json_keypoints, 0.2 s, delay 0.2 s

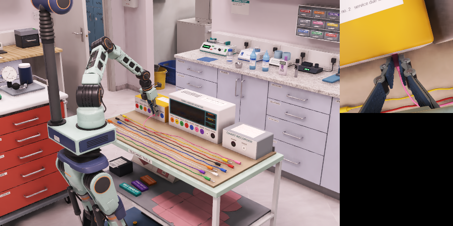R 641 234 74, 33 1 -94, 0 -100 -1, 12. Base. Camera -983 -1633 1036, 64 68 -36, 73 -69 0
{"arm": {"points": [601.0, 232.5, 187.4, 640.6, 250.4, 74.4, 640.7, 217.9, 74.0]}, "base": [0.0, 0.0, 0.000]}

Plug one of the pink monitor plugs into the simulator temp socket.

{"arm": {"points": [610.0, 232.0, 187.5, 649.9, 244.0, 74.6, 650.0, 223.5, 74.3]}, "base": [0.0, 0.2, 0.000]}
